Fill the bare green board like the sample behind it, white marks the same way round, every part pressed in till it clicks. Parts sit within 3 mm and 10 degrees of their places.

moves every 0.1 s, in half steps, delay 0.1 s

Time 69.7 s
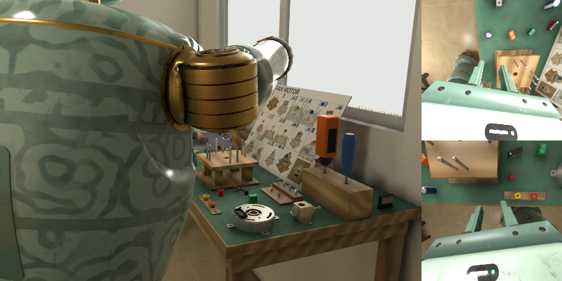C514 R487578484526595518555500417040e536506441 L485557523500600500600500508035e418521500

B478468506
B479471505
B481473505
B483475505
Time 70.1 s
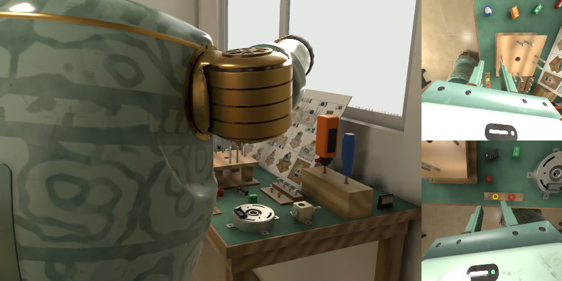C514 R493578470526595518557500418040e542506429 L490557509500600500599500510035e424521485

B485478504
B487481503
B489484503
B490487503
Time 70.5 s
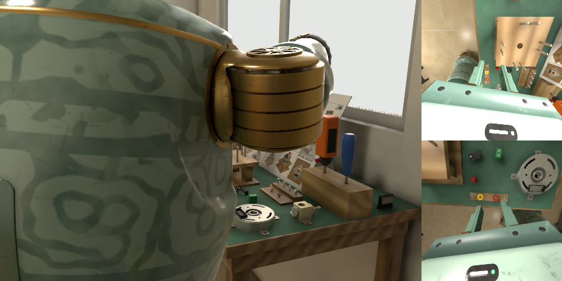C514 R498578460526595519558500418040e547506421 L494557499500600500599500511035e428521476

B492490502
B495493501
B498495501
B499496501
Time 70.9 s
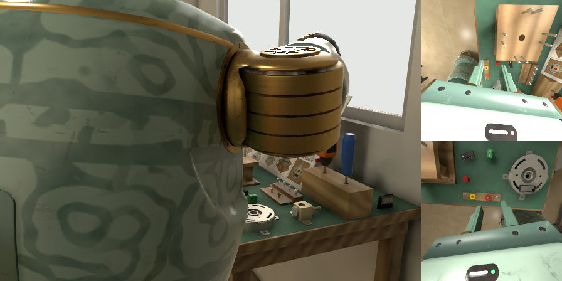C514 R499578456526595519558500419040e548506418 L495557495500600500599500512035e429521472

B501489502
B503475504
B505461506
B506451508
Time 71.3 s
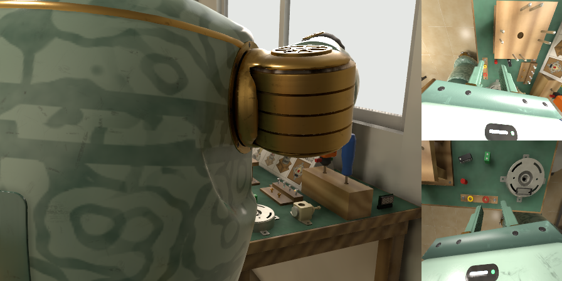C514 R505578454526595519559500419040e557506415 L500557493501600500599499513035e437521469

B507446509
B507448509
B505455507
B504467505
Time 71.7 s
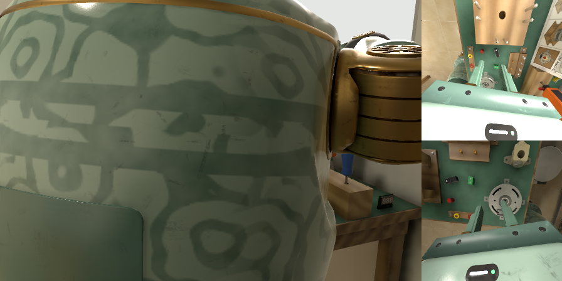C514 R525578448525595520561500421040e577506411 L520557487500600500599500515035e456521461

B502482503
hold
hold
hold
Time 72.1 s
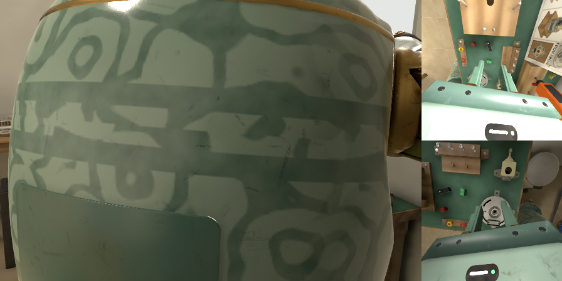C514 R530578447525595520561500421040e581506410 L525557486500600500599500516035e459521460

hold
hold
hold
hold
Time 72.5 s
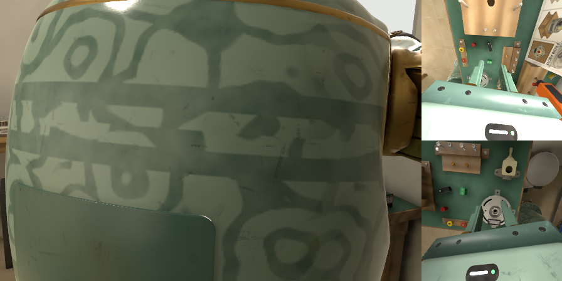C514 R530578447525595520561500421040e581506410 L525557486500600500599500516035e459521460

R503468499500500500492 L498520499500490500500
R510438498500498500500 L498544499500478500500
R535428496500490500500 L497562501500470500500
R564434495500480500500 L496570500502466501500
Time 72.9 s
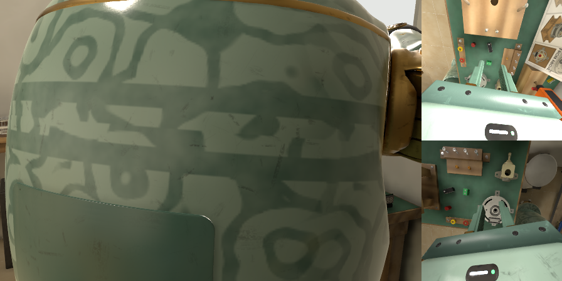C514 R532570447525595520563500422032e585499407 L524564486500600500596500527035e458525459

R590460491500472500500 L498574499502466501500
R604486491500470500500 L497576501501466498500
R608496491500468500500 L496576500501468498500
R608498491500468500500 L496572500500472500500
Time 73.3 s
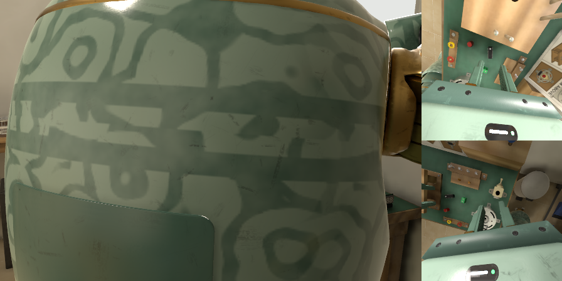C514 R552563445520595525578501437032e606495394 L524581486500600500586500551035e457535458

R607500488499468497500 L498556499500480500500
R607500488499468497500 L498540499502490501500
R608498491500468500500 L498520499
R608498491502468501500
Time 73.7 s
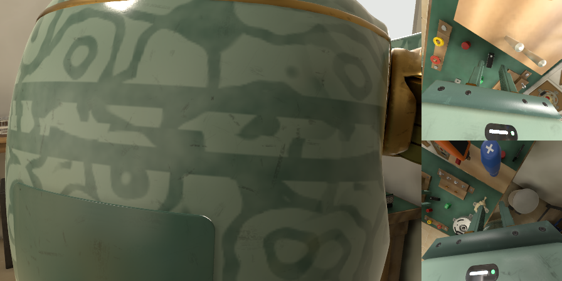C514 R573563443514595528590500456032e619496381 L523591486500600500579500561035e457539456

R608498491501468498500
R606500495501468498500
R597500515500470500500
R585500540500472500500
